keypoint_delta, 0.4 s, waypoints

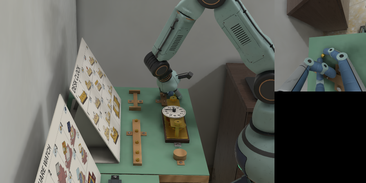R 191 865 1662, 38 74 56, -41 67 -61, 29, tips 0 29 103, 18 8 149, -18 9 149. Base. Camera 1687, 2 46 89, 100 -4 0

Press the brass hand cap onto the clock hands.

R500498500504496504498506495t500500499i501504501m495506502 B500500500
